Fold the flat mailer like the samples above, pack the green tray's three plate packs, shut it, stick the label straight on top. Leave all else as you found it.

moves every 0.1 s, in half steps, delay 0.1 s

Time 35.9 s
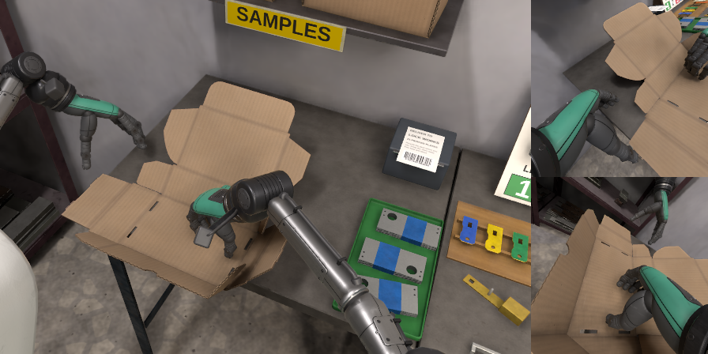C545 R482669377501600500426501567059t515510625i521583625m504584625r488585622l472587609e543619291 L429662424520592467423494437096t515512623i521395624m504394625r488393622l472396602e383631348

Rt499497499i499507500 L528520439507496494500
L498496439513494491500
L484484442516494487500
Rt499498500 L479480447513506485500
Ri500505500 L482482453509522486500i501503501
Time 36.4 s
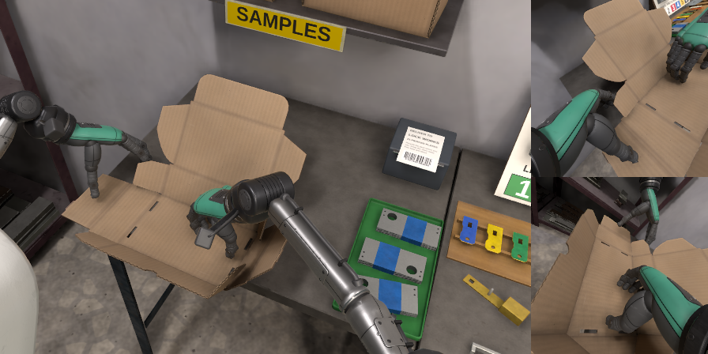C545 R482669377500600501426500567062t515508624i521585625m504585625r488585622l472587609e543619291 L433663410527594478426506433096t515512623i520393623m504394625r488393622l472396602e377645333

L495482464506536489500
Rm500501502 L513482475504540491500i501503502
Rt500499501 L533484489503538493500i501503502
L549488500501536496500
Rm499502502 L555494507500526498500i501499499
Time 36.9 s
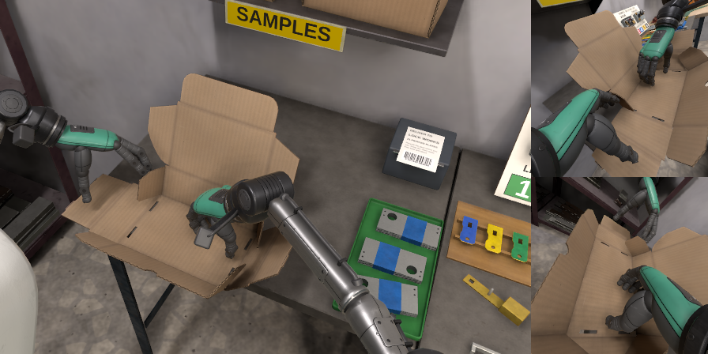C545 R482669378501600501426500567064t515507624i521588625m504584625r488585622l472587609e543619291 L435659402528593475410516458096t515512623i520397625m504394625r488393622l472396602e375646331

Rt500504500i500499500m499501501 L555500509500514500500
Rt501515499i500492500m500498500 L538504507500504500500i501495498
Rt502527496i500485500m500494499 L519504504
Rt503535494i500481499m500491499 Lm500498499
Rt502527495i500482499m500493499 Li500495498m500497499
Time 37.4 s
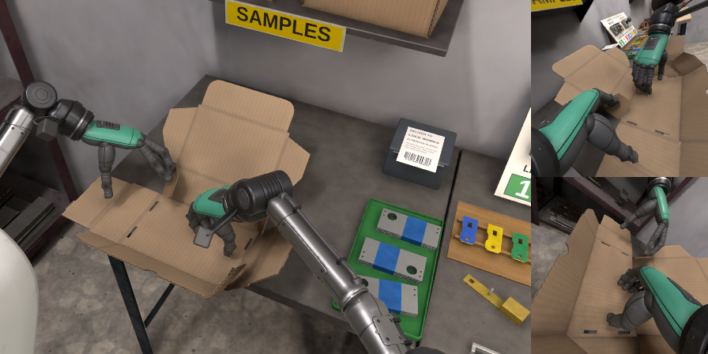C545 R481669378501600500426501567049t515520624i521587625m504580625r488585622l472587609e543619291 L444658403526593473407516467096t515512623i521399626m504395626r487393622l472396602e382643337

Rt499487502i500494500m500502501r500496500l500498501
Rt498472504i500500501m500508501r500501500l501500500
Rr500501500 Lm500498500
Rt499480502m500507501l500501500 L502500500
Rt499483501 L502500500
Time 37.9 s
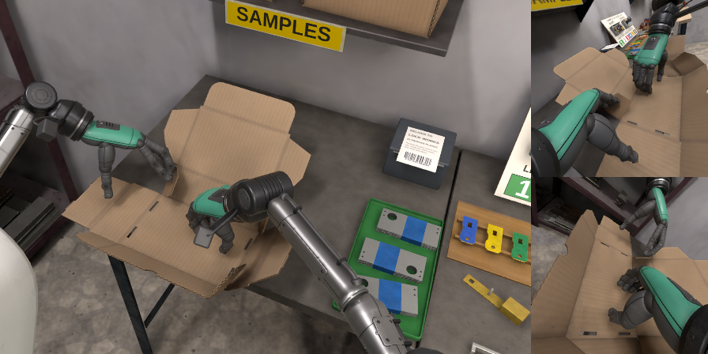C545 R481669378500600501426500567050t515519624i521586626m504583625r488585622l473587609e543619291 L444658403526593473407517467096t515512623i521399626m504394625r487393622l472396602e382643337

Rt499485500i501498500m500503500
Rt499485500
Ri501497500
Rt500494500
Rm499502501 L500498500t500492502i500499500m501502501r500502500l500501501
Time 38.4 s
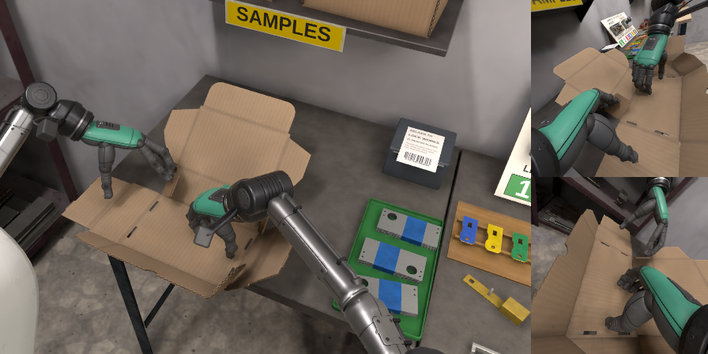C545 R481669378500600500426500567065t515506624i521586625m504585625r488585622l472587609e543619291 L444658403526593473407516467096t515512623i521399626m504393625r487393622l472396602e382643337

Rt500499500i500496500 L479472486501490496500t500487502i500505500m500508501r500508500l500505503
Rt501501500 L451444471503478493500t500483501i500509500m500512500r500512500l500508504e459524459
Rt501502500i500495500 L437448462504468491500i500510499m500511499r500512500l500508504e450536437
Rt501504500 L439474461504464489500t500491499i500509499m500511499r500512500l501508504
Rt501505500 L444498466505462487500t500495500i500503500m500511500r500510500l501507503
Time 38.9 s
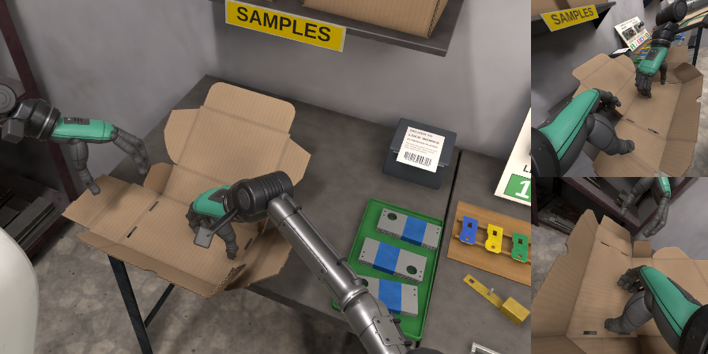C545 R481670378500600501426500567068t514503624i521586625m504585625r488585622l472587609e543619291 L435650397534592480415522453073t515495624i521409625m504406625r488406622l472404606e375648329

Rt501506500i500494501 L447508470505462487500i500506500m500505500r500505500l501508502
Rt501507500m499501502 L451512469506462489500i500504500m500505500r500504500l500505501
Rt501507500i500493501 L452516467506462489500t500494500i500503500m500499500r500502500
Rt501507500 L458522466508462488500t499500500i500501500m500502500e512530387
Ri501493500 L466532464508462490500t500501500
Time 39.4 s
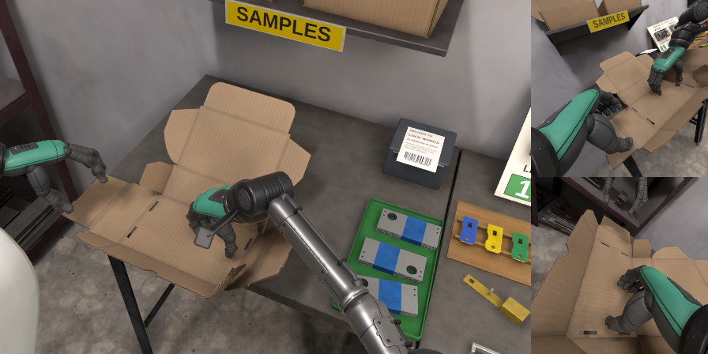C545 R481669378500600501426499567063t515507624i521586626m504585625r488585622l472587609e543619291 L423651389548588500438534429059t515489624i521415625m504414625r488415622l473413609e368657304

Rt501505500 L480544461509462492500e517510372
Rt501505500i501492499m500501501 L496554462509464492500t500501500e501494373
L531540473507474494500e487486417
L564518491e481490477
Rt500503501i500497500 L566488515500504502500e482498540
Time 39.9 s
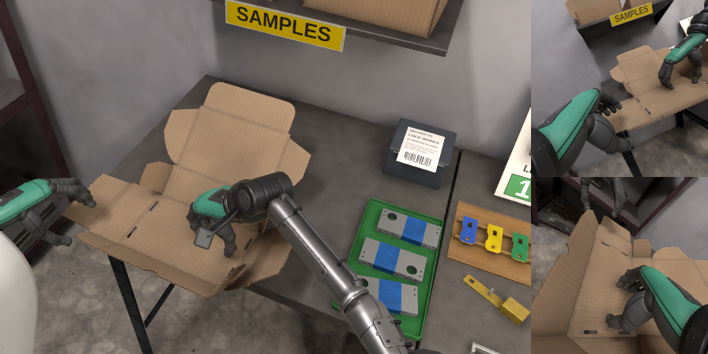C545 R481669377501600501426500567057t515510624i522580625m504586625r488585622l472587609e543619291 L423660381551583521463544418060t515491624i521415625m504415625r488415622l473413609e371659275

Ri500499500m500499501 L549472531497516505500
Ri499501501 L540466537495524505500
Rt500502500i499502500 L546470536493530507500
Rt500502500i499503500m500499501 L556474523494532509500
Ri499504500m500499501 L561478508494534509500
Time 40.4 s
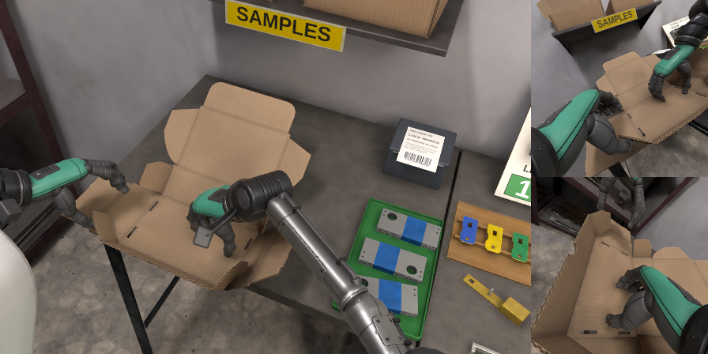C545 R481669377501600500426501567057t515510625i521579625m504585625r488585622l472587609e543619291 L435655386550586511450540423062t514492624i521415625m504415625r488415622l473413609e367658293

Rt500501500i500505500 L560486492494532509500t502497500
Ri500505501m500498501 L557492480493530507500
Ri500506501 L550500474495526507500
L541506471497522507500t502497500
Rt499500500i500506500 L525506481499514504500
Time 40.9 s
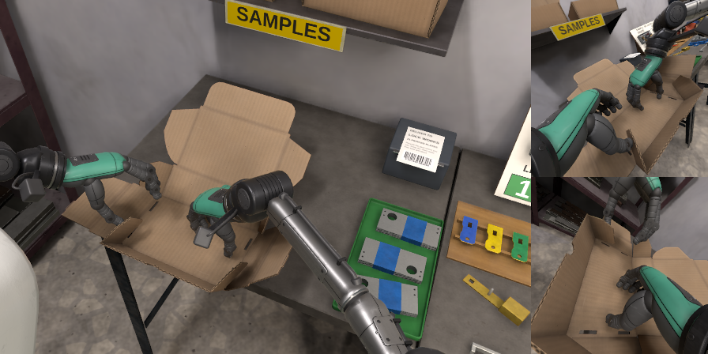C545 R481669378501600501426500567058t515510625i521581625m504585625r488585622l472587609e543619291 L448652383544590494428531438061t514491624i521415625m504415625r488415622l473413609e368655310

Ri500506500m500497501 Lt502498500
Ri500507500 L502502502t502499500
hold
Rt499500500m500497501 Lt502500500
hold
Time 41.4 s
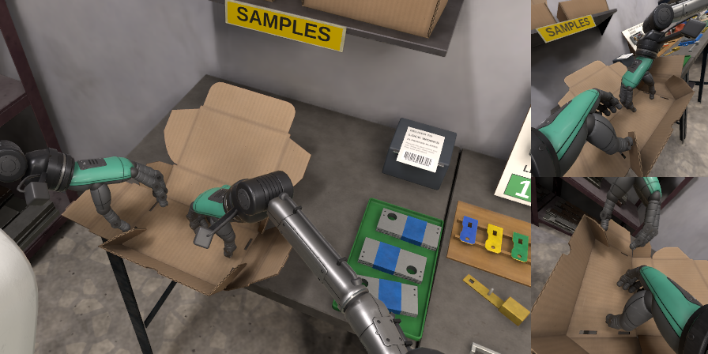C545 R481669378501600501426500567060t515510624i521584626m504585625r488585622l472587609e543619291 L451653380542591491423530443059t515489624i521415625m504415625r488415622l473413609e369655312

Rt499499500
L501502504t501501500
Rm500497501
Ri501502500
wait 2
Rm500496501 L469494508504514499500
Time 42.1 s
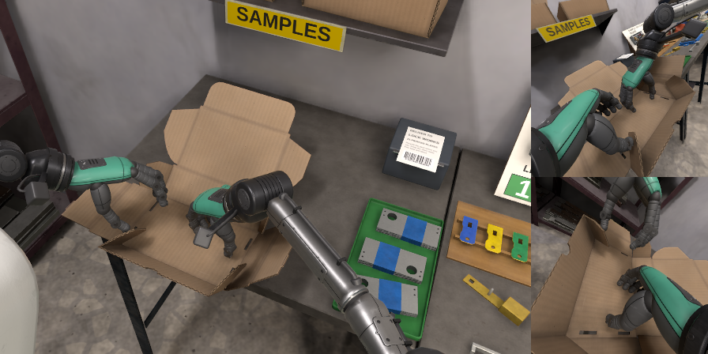C545 R481669378501600501426500567061t515510624i521586626m504585625r488585622l472587609e543619291 L451653380542590491424530443060t516490624i521415625m504415625r488415622l473413609e369655312

Rt498499500i500501500 L435486513510528498500t500501501
L416480517513536495500e466480513
Ri500500499 L416484517515536495500t499501500e476482511
L415492523516532489500e483488506
Ri500499500 L415506532517528482500t499500499
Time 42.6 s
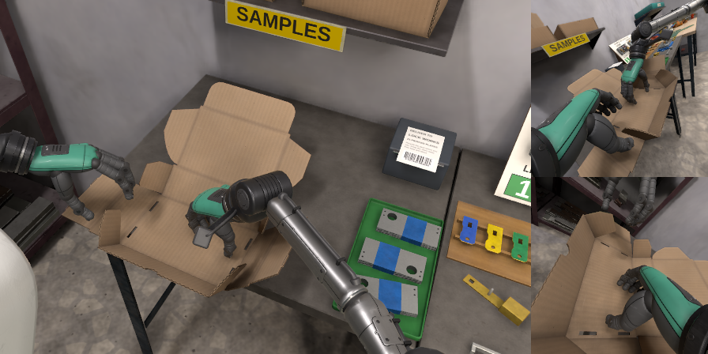C545 R481669378501600501426500567061t515509624i521586625m504584625r488585622l472587609e543619291 L435649383542590490413537467061t516491625i521415625m504415625r488415622l473413609e363651314

L416522537515524474500
L420532541516520470500
Ri500499500m500497500 L425540542516516470500
Ri500499500 L433548540517514472500
L463564528512510479500
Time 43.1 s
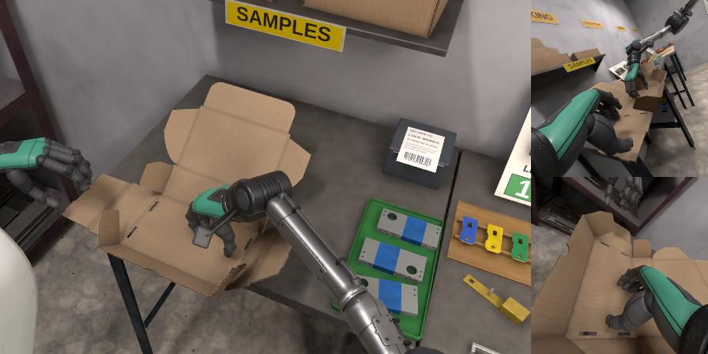C545 R481669378501600501426500567061t515509624i521585625m504584625r488585622l472587609e543619291 L414655392561579494421560489061t515491624i521415625m504415625r488415622l473413609e362650315

Ri500498500 L499580515506506489500
Rm501498501 L537576501
L555550497500502500500
L542502498
L520456500
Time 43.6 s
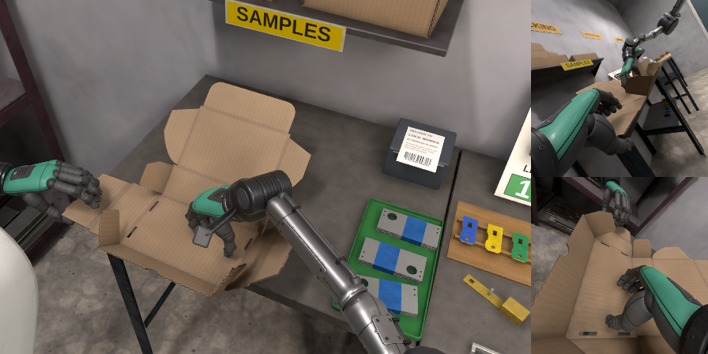C545 R481669378501600500426500567061t515509624i521585625m504584625r488585622l472587609e543619291 L417669394567574494426567495061t515491624i521415625m504415625r488415622l473413609e368652317

Rt498500500i499497501 L512428500
L520420498
L536416495
Ri499497500 L549418492t500499501
Rm500499501 L565428487t500498501
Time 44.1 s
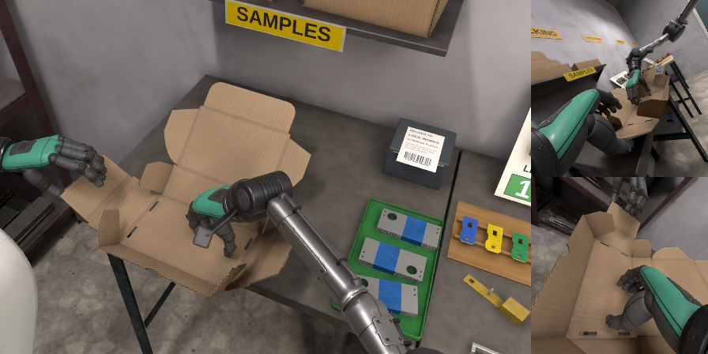C545 R481669378500600501426500567061t515509624i521585626m504584625r488585622l472587609e543619291 L424651393567574495426567496062t515492624i521415625m504415625r488415622l473413609e368652318

L576440483
Rt498501500 L587458478t500496500
Ri500496500 L593478477
L594498473t500496500
Rt499501500 L590512472
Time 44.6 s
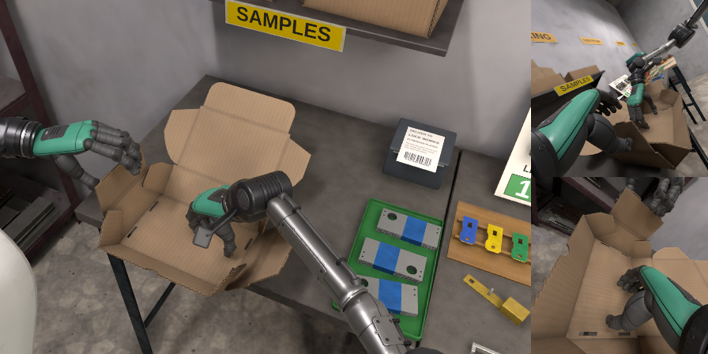C545 R481669378501600501426500567061t515509624i521585626m504584625r488585622l472587609e543619291 L444640387567574494425566495061t515491625i521415625m504415625r488415622l473413609e373653319

Rm501500501 L582524471502498500500
L570526474t501498500
L543520483
hold
L506506501
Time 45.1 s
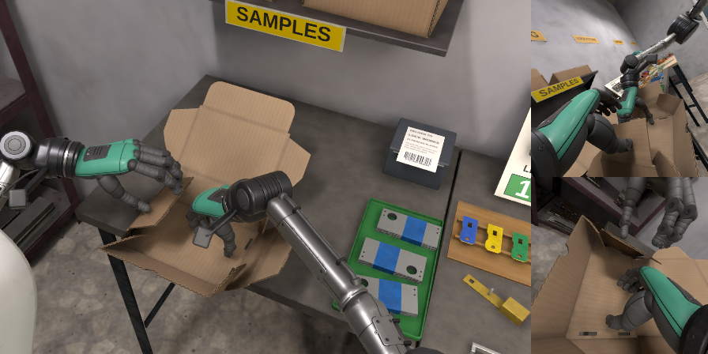C545 R481669378501600501426500567061t515509624i521585626m504584625r488585622l472587609e543619291 L459644381566575496425566495061t514491624i521415625m504415625r488415622l473413609e379657316

Ri500495499
Rm500501500 Lt502498500
Rt499502500 L491500506498498500500t502503500i500496500m500496500r500496500l500496500
Rm500500501 L459484519495490505500t502510500i500491500m500491500r500490500l500492498
Ri499500500 L428472529492480512500t502519499i500486500m500486500r500486500l500488496
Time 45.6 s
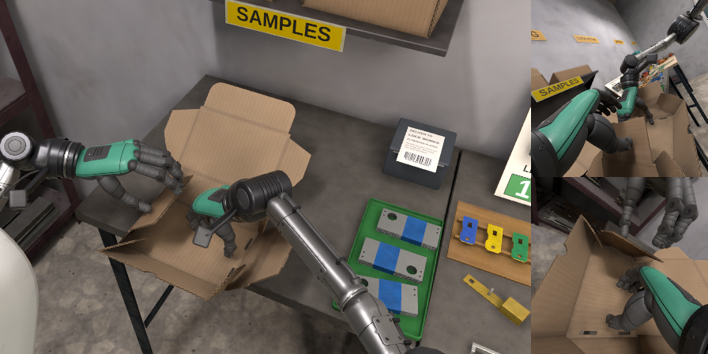C545 R481669378501600500426501567058t515510624i521581625m504585625r488585622l472587609e543619291 L459644381567575495425566495060t514489624i521415625m504415625r488415622l473412609e379657315

Ri499500501 L409468535491474514500t502524497i500484499m500483500r500484500l500488494
Rt499500500i499501501 L409468533489472517500t502522495i500488499m500487500r500490500l500491495
Ri500501501 L420458528487470517500t500510498i500493499r500492500
Rt499500500i500502500 L442448518487468517500t499500500l499495497
Ri500503500m500499501 L475446499485468517500t498495502
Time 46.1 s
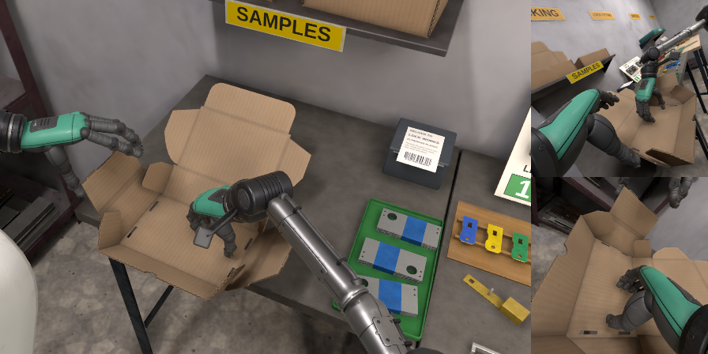C545 R481669378501600501426500567058t515510624i521581625m504585625r488585622l472587609e543619291 L437634388556583503421554470096t517518621i521394624m504394625r487395622l473400604e367652316

L506460480483468516500
L523496463482466514500
Ri500504501 L531536451482466512500e496518458
Ri500505501 L532566445480468512500t500499500e502526440
Rt499499501 L532584447480472510500
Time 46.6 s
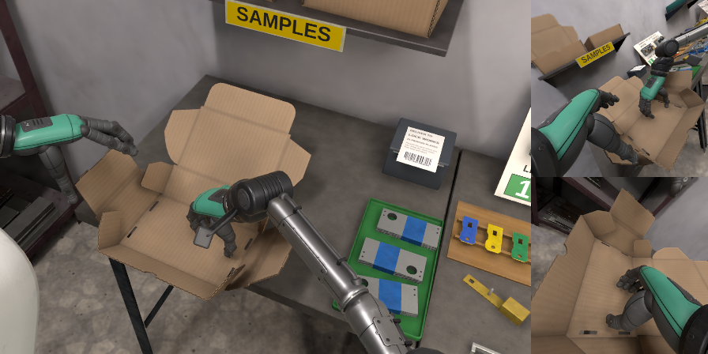C545 R481669378501600501426500567058t515510624i521581625m504585625r488585622l472587609e543619291 L438631381545589505427540444096t515513623i521394624m504394625r487393622l473399604e361651313

Ri500506500 L531596451484474509500
Ri500506500 L529602461487480507500
Rt499498500i500506500m500498501 L525602483493488504500
L525592503493496506500
Rt499498499i500504500 L527556521488504513500
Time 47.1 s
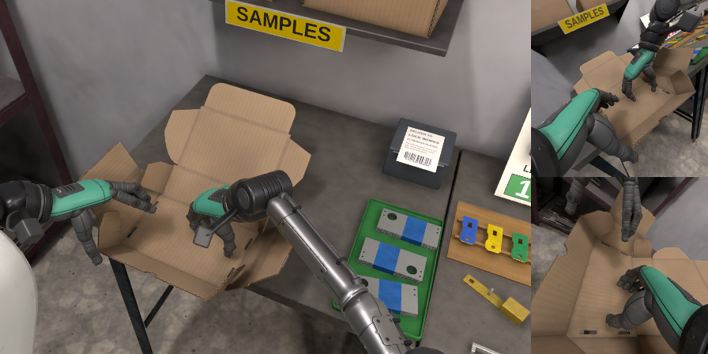C545 R481669377501600500426501567059t515510625i521584626m504585625r488585622l472587609e543619291 L446657371539592502439527426096t515512623i521394624m504394625r487393622l473399604e363656296

L527518531481508518500
Rt499497500m500498501 L521500534476510523500
L517500531473512528500
Ri501504500 L516504529471512528500t498496501
Rm500498501 L516506527473512528500
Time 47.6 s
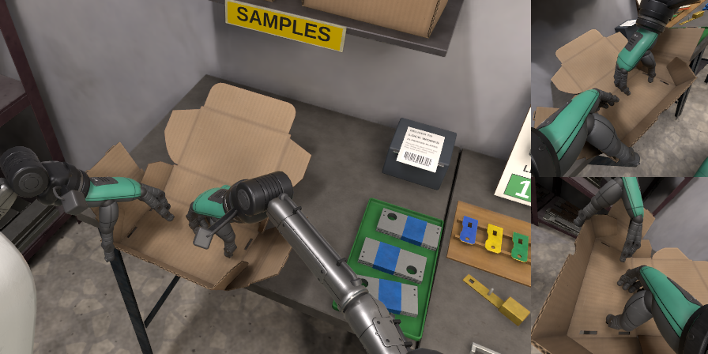C545 R481669377501600501426500567061t515510624i521586626m504585625r488585622l472587609e543619291 L450661375523596484432505427096t517515622i521394624m504394625r487393622l473399604e369655313

Ri501501500 L513510522473512526500t497495502
L509512516473512526500t496495502
Ri500499500 L504514509473512526500t496494502
L503512504476510523500t495492502
L500510502485506515500t495491502
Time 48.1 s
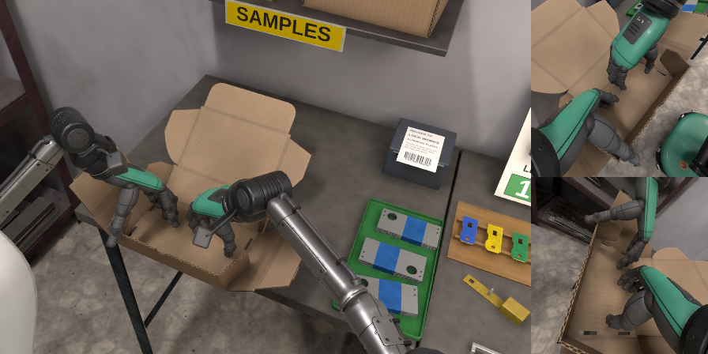C545 R481669378501600501426500567061t515509625i521587626m504584625r488585622l472587609e543619291 L451662379496591459428469438096t517515622i521394624m504394625r488393622l473398604e380648331

Rt499498499i500498499 Lt495493501
Rm500498500 Lt496494501
Ri500497500 Lr499502501
Rt500498500 Lt497495501
Rm500498501 Lr499503501
Lr498503501
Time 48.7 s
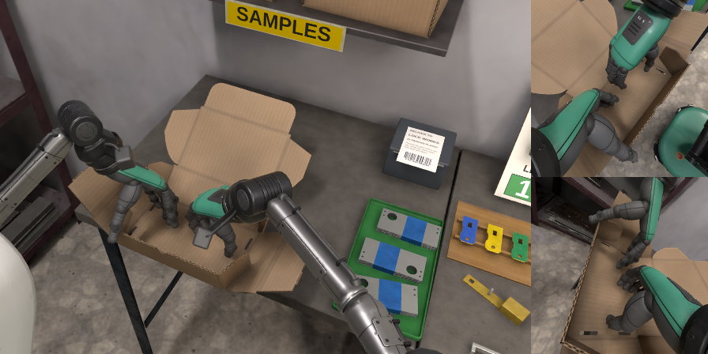C545 R481670378501600501426500567061t514509624i521585625m504584625r488585622l472587609e543619291 L451662379493590457429465439096t515511623i521394624m504394625r488392621l473398604e382646334

Ri500498500 L500516500t498496500
Rm500498501
Ri500497500 Lr498504501
Rt501498501 Lt497497500
Ri500497501 Lt498498500r498504502
Lt498497501
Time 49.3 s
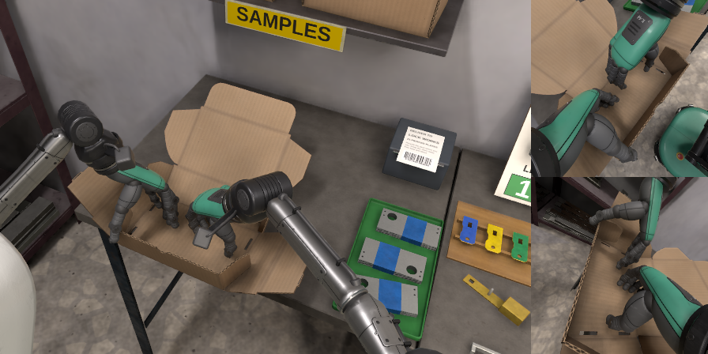C545 R481669378501600501426500567061t514509624i521585625m504584625r488585622l472587609e543619291 L451662379493590458428466439096t515509623i521394624m504394625r488392621l473398603e382646334

hold
Ri500497500 Lr498504502
Lt498497501
Lt498497500
Rm501499501
hold
Rt501498500 Lt499497501r498504501
L500516498491502504500
hold
Ri499497500
Lr498504502
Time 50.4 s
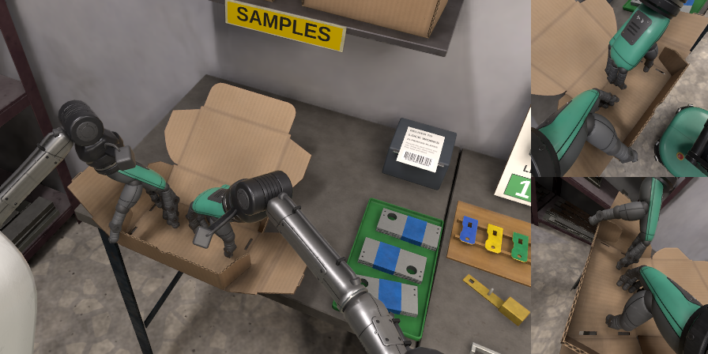C545 R481669378501600501426500567060t515509625i521584625m504584625r488585622l472587609e543619291 L451662379492590458428466440096t515511623i521394624m504394625r487393621l473397603e382646334

hold
hold
Lr499505502
Rm500500501
hold
Rt501499500
Lt499497500
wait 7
Rt502499500
hold
hold
hold
hold
hold
hold
Rm500501501
Rm500501501 Lr500505501
Rm500501501
Ri500498500m500501501
Rm500501500
hold
hold
Ri500497500
hold
Rm500500501 Lr499506502
Lt498498500
hold
hold
Lr499506503
Rt502498500
hold
hold
Rm500500501
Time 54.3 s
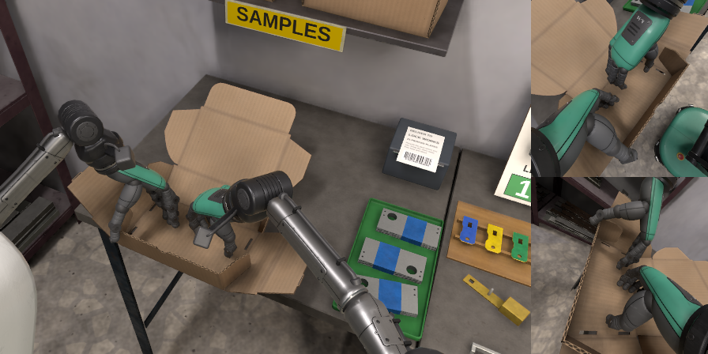C545 R481669378501600501426500567060t515509624i521584625m504584625r488585622l472587609e543619291 L452662379493590458428466439096t515510622i521394624m504394625r487393622l472397603e382646334

hold
Ri500497500
Lr499505501
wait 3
Ri500496501
hold
Rt502499501
Rm500500501
Rt501499501
hold
R505524497
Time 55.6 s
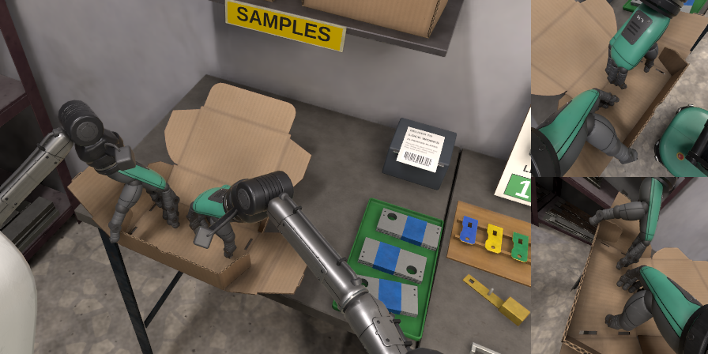C545 R481669378501600501426500567061t516509625i521584626m504584626r488585622l472587609e543619291 L452662379493590458428466440096t515510622i521394624m504394625r487393621l472397603e382646334

Rt500499500
hold
Ri500497499
Rt500500499
hold
hold
Ri500499500
Rt499500500i501500500
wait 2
Rt499501500i500501500
Lr500506502
R505502497i500501501
R504464497t499501501i500502501
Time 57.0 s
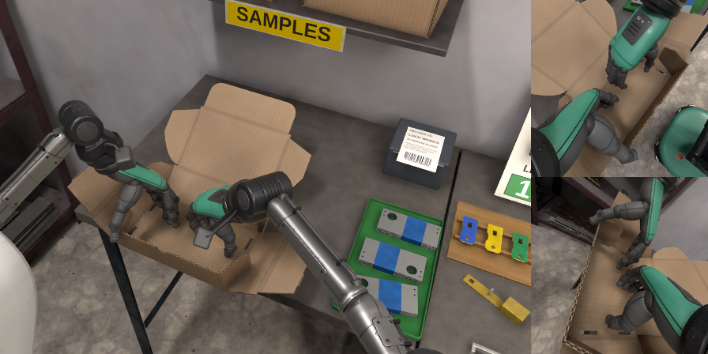C545 R481669377501600501426500567060t515509624i521583625m504585625r488585622l472587609e543619291 L452662379493590458428466440096t515510622i521394624m504394625r487393621l472397603e382646334

R505428495498500500500m500498501
R506406491503500505500m500499500 Lr499505502
R513420475509500513500m500500499 Lr499504502
R521444463516500519500
R529466453521500522500
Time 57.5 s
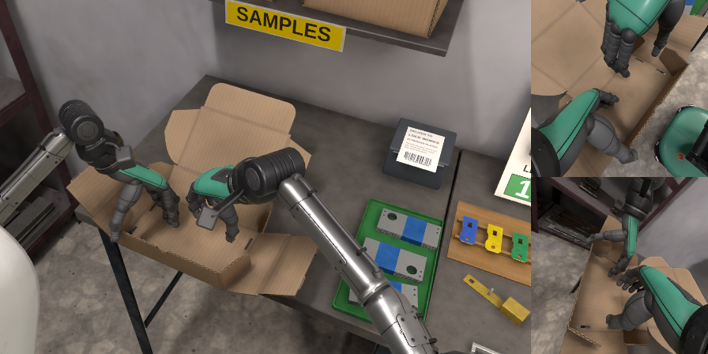C545 R483654375498600502426497567060t515510625i521585626m504584626r488585622l472587609e548615289 L452662379493590458428466439096t516510622i521394624m504394625r488394622l472397603e382646334

R530476449521500522500e552508414 Lr498504502
R529486453514500518500
R527500462506500509500
R520516478 Lr499503501
R509530494
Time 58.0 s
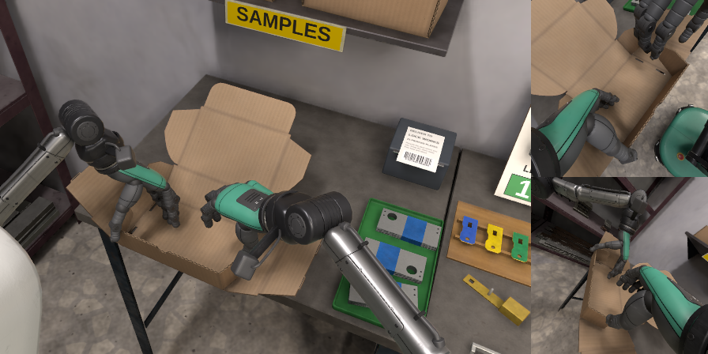C545 R490648363482597517428476565060t515510625i521585626m504585625r488585622l472587609e559617270 L452662379493590458428466439096t515510622i521394624m504394625r487394622l472397603e382646334

R503540504
R500544508
R498534511 Lr499503500
R491518514
R486504519 L497516496r498502500
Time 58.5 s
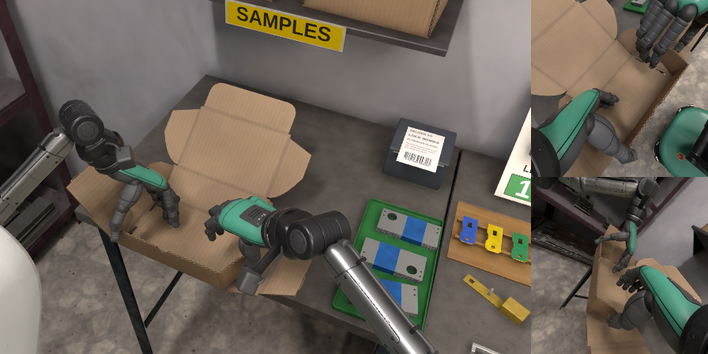C545 R490657363482597516428476565060t515510625i521585626m504585625r488585622l472587609e559620268 L452662379493590458428466439096t515510622i521394624m504394625r488394622l472397603e382646334

R484500522
R484500522
R482500520t500500499 Lr498502502
R479500517
R480500514
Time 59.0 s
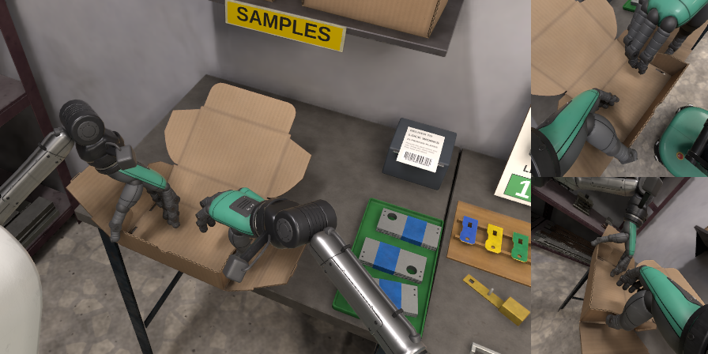C545 R486657368482597516428476565061t515509625i521585626m504585625r488585622l472587609e556621273 L452662379492590457428466440096t515510622i521394624m504394625r488394621l472397603e382646334

R484500511
R491500508t501501500
hold
Lt499498501r498501501
hold
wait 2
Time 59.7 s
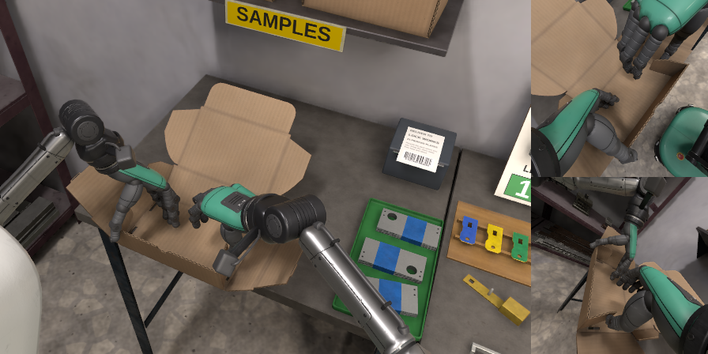C545 R483656369482597517428476565061t515509624i521585626m504585625r488585622l472587609e554621276 L452662379492590458428466440096t515510623i521394624m504394625r488394622l472397603e382646334

hold
Lr498500500
Rt500502501
hold
hold
Lt500498500
hold
Lt500498500
Lt499497501
Rt501501499
Lr498500500
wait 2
Lt499498500
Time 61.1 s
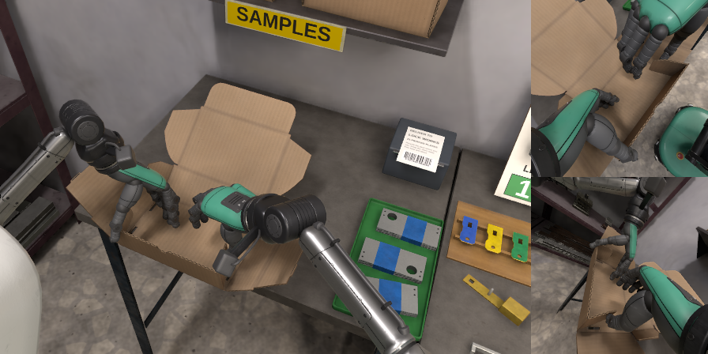C545 R483656369482597516428476565060t515510624i521585626m504585625r488585622l472587609e554621276 L452662379492590457428465440096t516510623i521394624m504394625r488394621l472397603e382646334

Lr498500501
hold
Lt499497501
R499502506498500498500t500497500i500503499m500503500r500503500l500503500 Lr498499501
R496504521487500488500t500490500i500508499m500509500r500509500l501505499
R495504538476502480500t500482500i500513500m500514500r500514500l501509497
R497494544468508482500t500477497i500516500m500517500r500517500l500511495 Lt499498500
R504478540467514488500t500482496i500513499m500514500r500510500l500509496
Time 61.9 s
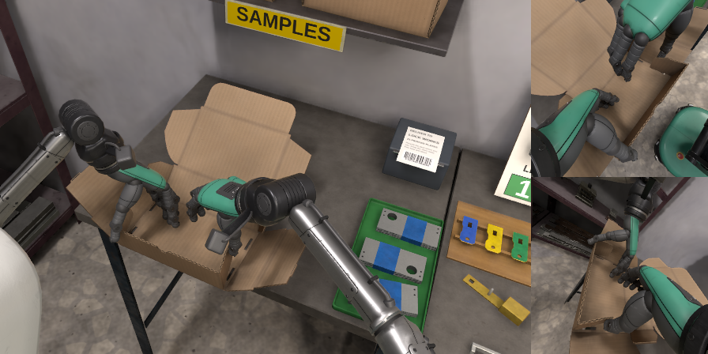C545 R483657373491599506427490568084t515496624i522595626m504595625r488596622l473594607e551619283 L452662379492590458428466440096t515510623i521394624m504394625r488393622l472397603e382646334

R516454527472520504500t500494499r500508500l499508496 Lr498499500
R526440515478524515500t500501501l499506497
R534438505482528522500e515476495 Lr497499499
R541444502482528524500
R555456497485528526500
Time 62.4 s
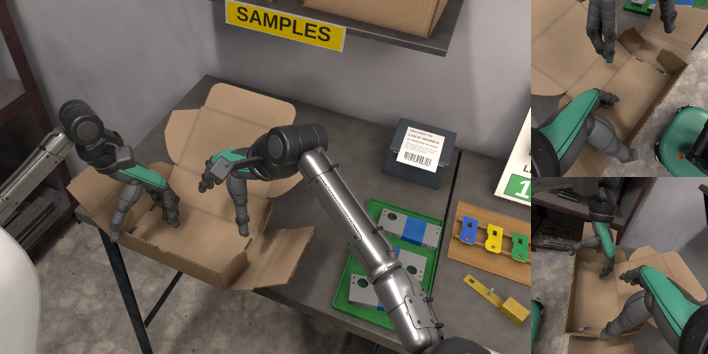C545 R487644377482598487442501581096t515487623i521603625m504606625r487607622l472604602e547612291 L452662379492590458428466440096t516509623i521394624m504394625r488393622l472397603e382646334

R570474492487528525500
R589492486489530527500
R604506481489530527500
R612512479489530527500
R608516480491528526500e530510439
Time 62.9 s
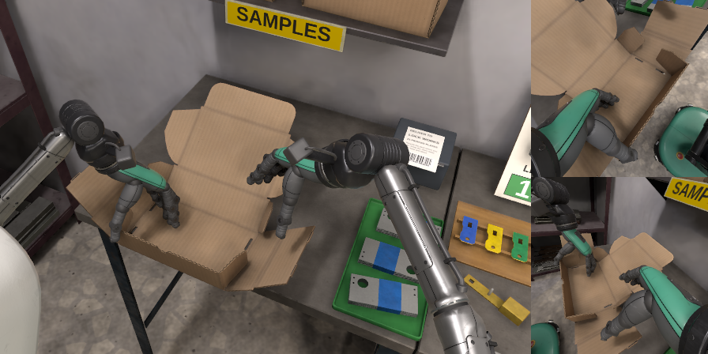C545 R507640373457589485465499594096t515487623i521603625m504606625r487607622l472604602e555613280 L452662379492590457428465440096t516510622i521394624m504394625r488393621l472397603e382646334

R597522486493528526500e522510447
R583530495493530526500e514514458 Lr497499501
R566540505493532526500
R554550514495532526500
R544554518495532524500
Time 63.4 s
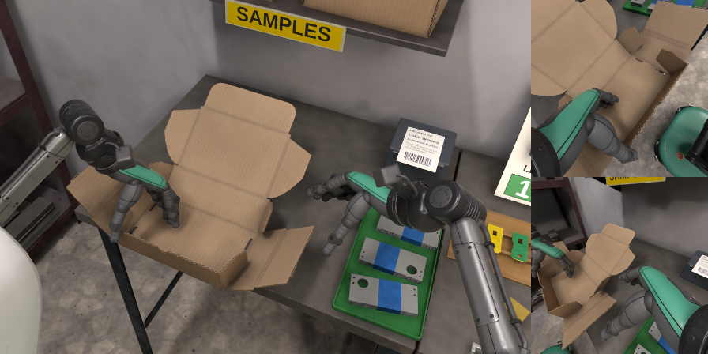C545 R528646372435575494491500600096t515487623i521603625m504606625r487607622l472604602e560616268 L452662379492590458428466440096t515510622i521394624m504394625r487393622l472397603e382646334

R535560521495530524500
R515574525492528522500
R497582527494524520500 Lr498498500
R492556520496516511500
R496524509
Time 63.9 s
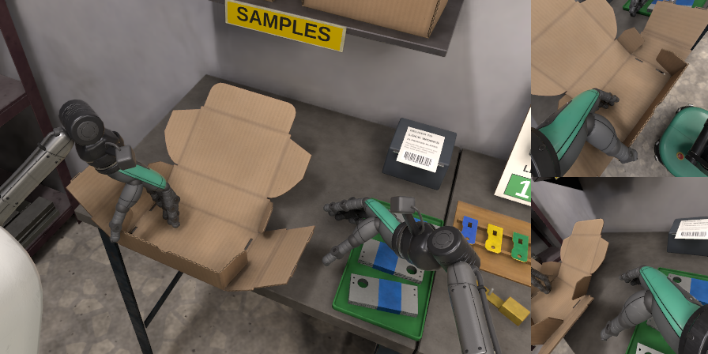C545 R532661377422563507513505599096t515487623i521603625m504606625r487607622l472604602e556625267 L452662379492590458428466440096t515510622i521394624m504394625r487393622l472397603e382646334

hold
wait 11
Lr497498499
hold
hold
hold
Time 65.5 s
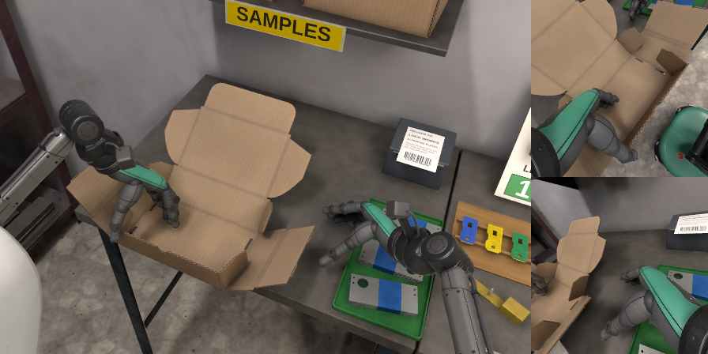C545 R532663378422562509516506599096t515487623i521603625m504606625r487607622l472604602e556626267 L452662379492590458428466440096t515509622i521394624m504394625r488393621l472397603e382646334

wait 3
Lr497498501
hold
hold
R475502515500498502500
R449502529502496502500
R432502536502496500500e484502532
R434502536502496498500e484500530 Lr498497499
R434502536502496500500e480502533
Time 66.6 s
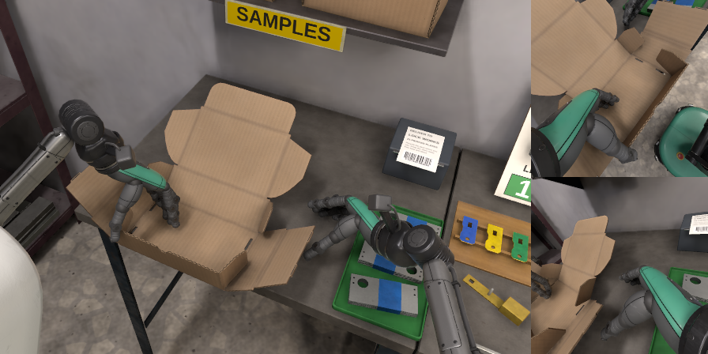C545 R524664382421561508514505599096t515487623i521603625m504606625r487607622l472604602e553627271 L452662379492590458428466440096t515509622i521394624m504394625r487393622l472397603e382646334

R435502532502496500500
R440490518502496498500
R447478499501496496500
R457464478497496495500i500503499
R464458464489500494500i500504499
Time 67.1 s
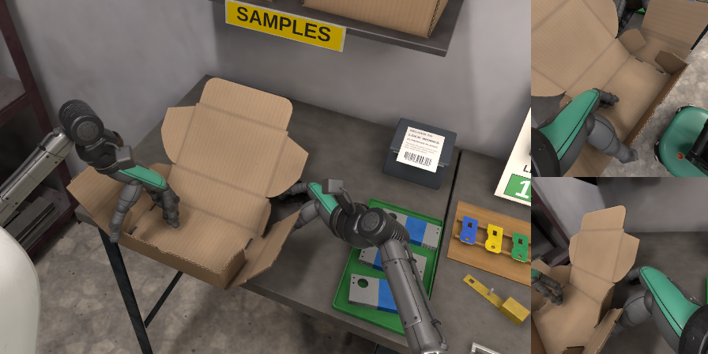C545 R509662387422562506510503599096t515487623i521603625m504606625r487607622l472604602e551627276 L452662379492590458428466440096t516510622i521394624m504394625r488393621l472397603e382646334

R470452461479510496500
R470456465473518497500i500502499
R473468477475528499500
R475480489480534500500 Lt498498500r498498500
R477490497486538503500t502501500
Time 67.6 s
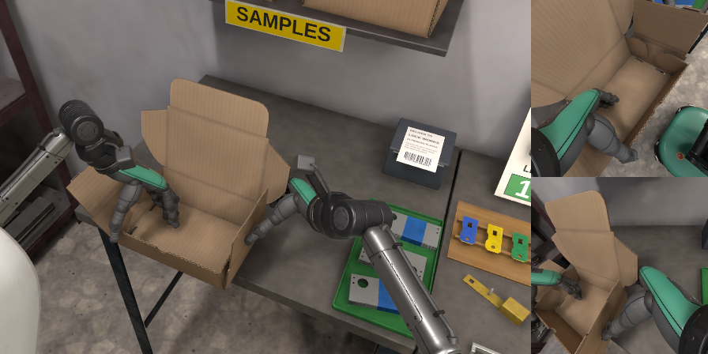C545 R500651378425566504521518596096t514487623i521607624m504606625r487607622l472604602e558618271 L451662379492590458428466440096t516510622i521394624m504394625r488393621l472397603e382646334

R480494500490538502500e504488499
R486496503494526501500
Rt504500501i500498501
hold
Ri500498501
